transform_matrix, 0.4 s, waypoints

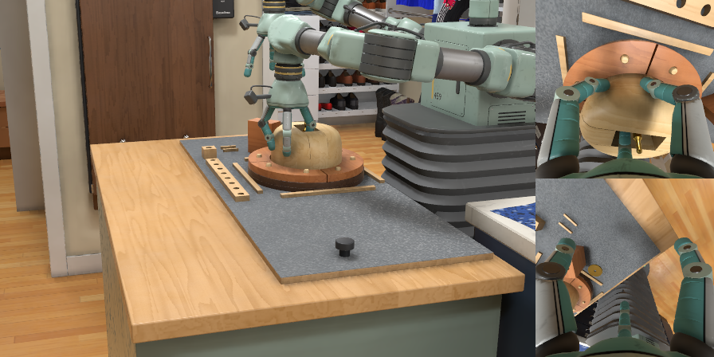R 424 -357 201, 0 0 -100, -96 -29 0, 142, tips 0 -81 147, 70 41 147, -70 41 147. L 510 36 88, 3 -1 -100, 68 -73 3, 56, tips 0 33 146, 26 -17 146, -37 -21 146. Base. Camera 975 1565 479, -26 -93 -28, -96 27 0
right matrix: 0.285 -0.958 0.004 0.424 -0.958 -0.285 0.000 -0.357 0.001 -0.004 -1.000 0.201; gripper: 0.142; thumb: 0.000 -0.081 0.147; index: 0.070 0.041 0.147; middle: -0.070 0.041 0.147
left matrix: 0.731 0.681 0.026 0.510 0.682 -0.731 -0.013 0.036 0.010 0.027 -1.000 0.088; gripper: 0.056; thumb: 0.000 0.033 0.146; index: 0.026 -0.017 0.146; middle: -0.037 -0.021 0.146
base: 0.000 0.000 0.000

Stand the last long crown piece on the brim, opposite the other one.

right matrix: 0.285 -0.958 0.004 0.424 -0.958 -0.285 -0.001 -0.356 0.002 -0.004 -1.000 0.201; thumb: 0.000 -0.082 0.146; index: 0.071 0.041 0.147; middle: -0.071 0.041 0.147
left matrix: 0.732 0.681 0.026 0.510 0.681 -0.732 -0.015 0.036 0.009 0.029 -1.000 0.088; gripper: 0.047; thumb: 0.000 0.032 0.146; index: 0.025 -0.017 0.145; middle: -0.034 -0.019 0.145
